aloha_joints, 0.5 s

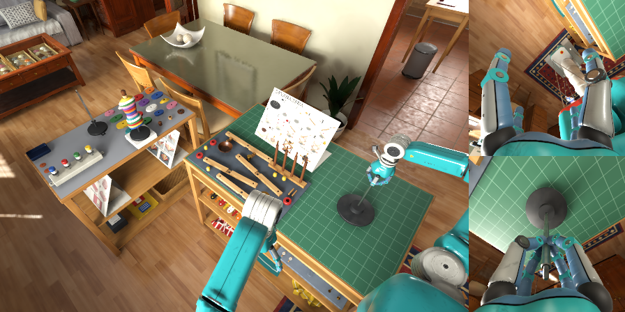R joints 87 121 -101 106 -76 75 -5, 278 -615 239, 0 -1 -100, -100 -5 0, 6, tips 0 -9 123, 8 0 123, 0 10 123, -11 0 123. L joints 114 25 -68 74 -68 103 -14, 418 -14 429, 0 0 -100, -1 -100 0, 126, tips 0 73 123, 73 0 123, 0 -73 123, -73 0 123. Torso joints 488. Base. Camera 269 222 1133, 45 -47 -76, -74 -67 -2
[1.987, 0.445, -1.185, 1.286, -1.190, 1.791, -0.244, 1.00, 0.000, 0.073, 0.123, 0.073, 0.000, 0.123, 0.000, -0.073, 0.123, -0.073, 0.000, 0.123, 1.520, 2.113, -1.761, 1.844, -1.327, 1.317, -0.084, 0.04, 0.000, -0.009, 0.123, 0.008, 0.000, 0.123, 0.000, 0.010, 0.123, -0.011, 0.000, 0.123, 0.488, 0.000, 0.000, 0.000]

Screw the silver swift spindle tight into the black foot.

[1.984, 0.446, -1.186, 1.286, -1.191, 1.789, -0.245, 1.00, 0.000, 0.073, 0.123, 0.073, 0.000, 0.123, 0.000, -0.073, 0.123, -0.073, 0.000, 0.123, 1.519, 2.110, -1.763, 1.851, -1.328, 1.309, 0.984, 0.00, 0.000, 0.008, 0.112, -0.015, 0.002, 0.107, 0.001, -0.015, 0.106, 0.015, 0.002, 0.105, 0.489, 0.000, 0.000, 0.000]
